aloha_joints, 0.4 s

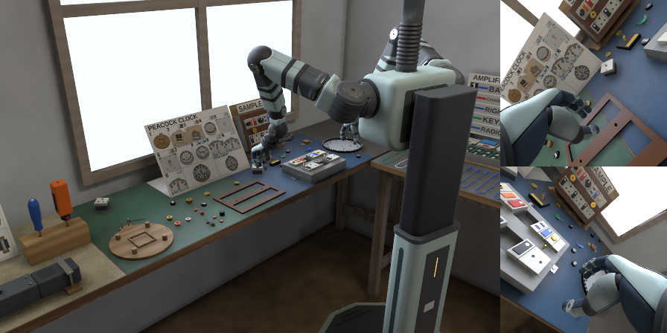R joints 122 12 9 115 4 29 -15, 501 -191 115, 0 0 -100, 99 10 0, 52, tips 13 7 104, 20 72 105, 5 72 105, -8 34 55. L joints 121 33 15 122 26 38 -7, 462 280 111, -1 0 -100, -97 -26 1, 22, tips 12 -22 105, 20 -57 105, 5 -57 105, -8 -34 56. Torso joints 814. Base. Camera -911 1069 800, 81 -43 -40, -48 -88 -2
[2.120, 0.581, 0.267, 2.121, 0.449, 0.658, -0.126, 0.27, 0.012, -0.022, 0.105, 0.020, -0.057, 0.105, 0.005, -0.057, 0.105, -0.008, -0.034, 0.056, 2.124, 0.207, 0.150, 2.003, 0.076, 0.508, -0.261, 0.65, 0.013, 0.007, 0.104, 0.020, 0.072, 0.105, 0.005, 0.072, 0.105, -0.008, 0.034, 0.055, 0.814, 0.000, 0.000, 0.000]

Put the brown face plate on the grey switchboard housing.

[2.047, 0.739, 0.116, 2.017, 0.168, 0.658, -0.434, 0.52, 0.012, -0.012, 0.105, 0.020, -0.066, 0.105, 0.005, -0.066, 0.105, -0.008, -0.034, 0.056, 2.123, 0.208, 0.149, 2.000, 0.075, 0.507, -0.262, 0.65, 0.013, 0.007, 0.104, 0.020, 0.072, 0.105, 0.005, 0.072, 0.105, -0.008, 0.034, 0.055, 0.814, 0.000, 0.000, 0.000]
